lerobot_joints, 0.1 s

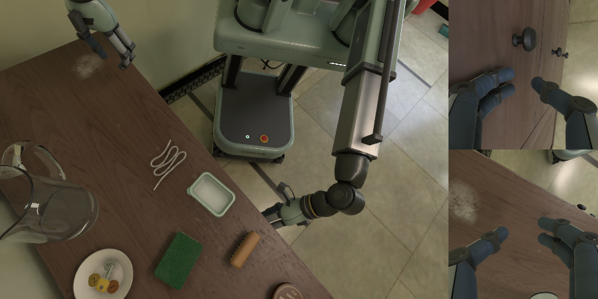R joints 50 110 85 1 -110 -125, 356 -529 336, 0 2 -100, 26 97 2, 36, tips 0 -27 146, 12 26 146, -12 26 146. L joints -13 81 188 31 -66 -45, 674 -96 115, 16 -53 -83, -61 61 -50, 20, tips 0 19 145, 12 -19 147, -12 -18 147. Torso joints 477. Camera 726 -295 759, -37 10 -92, -7 99 14
{"right_j1.pos": 50.0, "right_j2.pos": 109.6, "right_j3.pos": 85.1, "right_j4.pos": 1.0, "right_j5.pos": -110.5, "right_j6.pos": -124.6, "right_grip.pos": 29, "right_thumb_x.pos": 0.0, "right_thumb_y.pos": -27.4, "right_thumb_z.pos": 145.7, "right_index_x.pos": 11.5, "right_index_y.pos": 25.9, "right_index_z.pos": 146.4, "right_middle_x.pos": -11.5, "right_middle_y.pos": 25.9, "right_middle_z.pos": 146.4, "left_j1.pos": -13.2, "left_j2.pos": 81.3, "left_j3.pos": 188.0, "left_j4.pos": 31.4, "left_j5.pos": -66.4, "left_j6.pos": -44.7, "left_grip.pos": 16, "left_thumb_x.pos": 0.0, "left_thumb_y.pos": 18.7, "left_thumb_z.pos": 145.5, "left_index_x.pos": 11.5, "left_index_y.pos": -18.8, "left_index_z.pos": 146.7, "left_middle_x.pos": -11.5, "left_middle_y.pos": -17.6, "left_middle_z.pos": 147.0, "t1.pos": 477.1}

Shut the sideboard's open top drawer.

{"right_j1.pos": 50.0, "right_j2.pos": 109.5, "right_j3.pos": 85.0, "right_j4.pos": 1.0, "right_j5.pos": -110.4, "right_j6.pos": -124.6, "right_grip.pos": 29, "right_thumb_x.pos": 0.0, "right_thumb_y.pos": -27.3, "right_thumb_z.pos": 145.0, "right_index_x.pos": 11.5, "right_index_y.pos": 26.1, "right_index_z.pos": 146.4, "right_middle_x.pos": -11.5, "right_middle_y.pos": 26.1, "right_middle_z.pos": 146.5, "left_j1.pos": -13.1, "left_j2.pos": 81.6, "left_j3.pos": 187.6, "left_j4.pos": 31.2, "left_j5.pos": -66.8, "left_j6.pos": -44.7, "left_grip.pos": 35, "left_thumb_x.pos": 0.0, "left_thumb_y.pos": 28.7, "left_thumb_z.pos": 145.5, "left_index_x.pos": 11.5, "left_index_y.pos": -27.8, "left_index_z.pos": 146.7, "left_middle_x.pos": -11.5, "left_middle_y.pos": -51.1, "left_middle_z.pos": 146.5, "t1.pos": 477.3}
